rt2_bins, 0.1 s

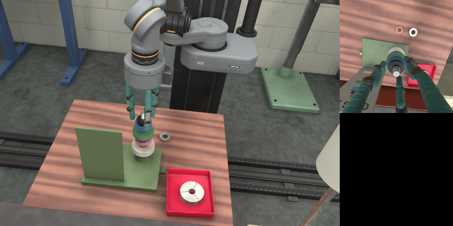R 527 -194 917, 0 0 -100, -78 63 0, 53. Base. Camera 1136 -118 1499, -74 0 -67, -7 99 8

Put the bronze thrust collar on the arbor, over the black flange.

0 128 128 134 128 128 128 150 128 128 128
